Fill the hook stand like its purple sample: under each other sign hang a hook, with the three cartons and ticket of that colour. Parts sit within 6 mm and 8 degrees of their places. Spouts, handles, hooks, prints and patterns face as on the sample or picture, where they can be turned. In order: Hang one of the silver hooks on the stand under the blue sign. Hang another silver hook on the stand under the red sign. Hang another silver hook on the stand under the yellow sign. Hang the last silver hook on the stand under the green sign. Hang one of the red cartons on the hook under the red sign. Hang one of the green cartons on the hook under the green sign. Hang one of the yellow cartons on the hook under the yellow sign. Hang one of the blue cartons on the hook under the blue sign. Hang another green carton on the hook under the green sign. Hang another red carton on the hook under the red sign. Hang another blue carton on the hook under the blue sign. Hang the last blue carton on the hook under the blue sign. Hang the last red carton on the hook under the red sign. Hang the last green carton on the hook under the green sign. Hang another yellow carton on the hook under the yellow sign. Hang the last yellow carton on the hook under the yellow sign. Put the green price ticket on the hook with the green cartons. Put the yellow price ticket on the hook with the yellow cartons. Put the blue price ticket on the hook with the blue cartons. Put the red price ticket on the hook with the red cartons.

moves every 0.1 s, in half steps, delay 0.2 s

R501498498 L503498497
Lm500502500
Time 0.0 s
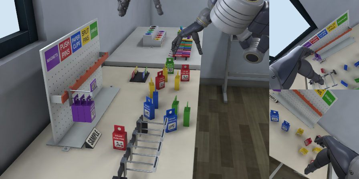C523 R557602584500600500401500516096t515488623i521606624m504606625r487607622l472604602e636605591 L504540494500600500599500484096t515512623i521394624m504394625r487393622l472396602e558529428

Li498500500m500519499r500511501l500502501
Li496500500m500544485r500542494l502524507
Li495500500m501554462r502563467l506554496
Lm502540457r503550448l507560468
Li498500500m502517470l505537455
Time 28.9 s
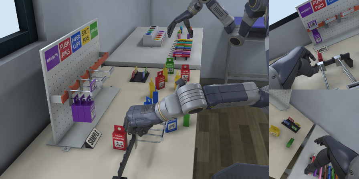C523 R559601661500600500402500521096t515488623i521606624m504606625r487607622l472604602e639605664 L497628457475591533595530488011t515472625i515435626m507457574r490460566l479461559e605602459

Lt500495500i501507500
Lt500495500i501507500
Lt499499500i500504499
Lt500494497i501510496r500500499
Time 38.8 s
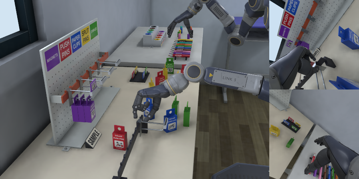C523 R559601661500600500402500521096t515488623i521606624m504606625r487607622l472604602e639604664 L502630481463589475591529469008t515469625i516435625m506457574r490460566l479461559e616601456

Lt500495500i500504500
Lt500500499i500504500
Li500504500
Lt500494498i500503499
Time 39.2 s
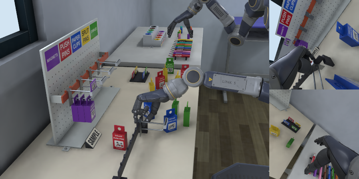C523 R559601661500600500402500521096t515488623i521606624m504606625r487607622l472604602e639604664 L502631481463589474591529469002t515466625i516439625m506457574r490460566l479461559e616601456

L501496498t501487497i501508497m500500497r500500498l500500498
L503482500t501482495i502513495r500500497
L504464501t501482495i502514495m500500497r500500497l501500497
L509442502m500500497r500500497
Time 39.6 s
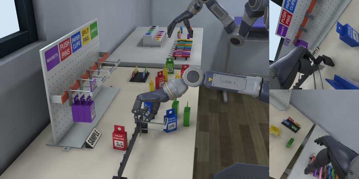C523 R559601661500600500402500521096t515488623i521606624m504606625r487607622l472604602e639604664 L502631481463589474591529469000t515464624i516441625m506457573r490460565l479461558e616601456

L515424505t501484494m500500497r500500497l501500498e489468472
L530416520m500500497r500500497l500500498e492468475
L543416539501500498500m500500497r500500497l500500498e492476482
L543422560e472482492
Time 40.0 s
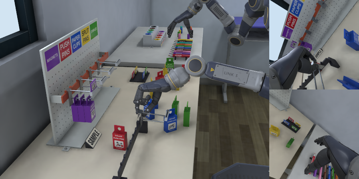C523 R559601661500600500402500521096t515488623i521606624m504606625r487607622l472604602e639605664 L504617482463589474591529469000t515463625i516441625m506456569r490460561l479461555e615595451

L533434581501500498500m500500497r500499497l500499498e448486500
L519444595501500498500e421486509
L506454600m500500497l500499498e404482520
L495460604501500498500e392478531
